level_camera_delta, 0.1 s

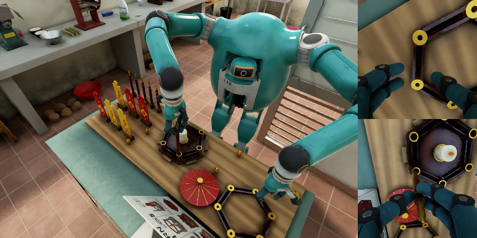R -20 552 505, 4 100 5, 66 -6 75, 4, tips 0 -12 146, 12 7 146, -12 10 148. L 300 692 308, 1 100 1, -94 1 -33, 36, tips 0 27 145, 12 -26 147, -12 -26 147. Base. Camera 776, -2 70 71, 100 2 0

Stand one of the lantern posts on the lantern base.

R501502502500500500496t500503499i500500500m500496499 L500500500500500500499t500499500i500500500m500500500 B500500500
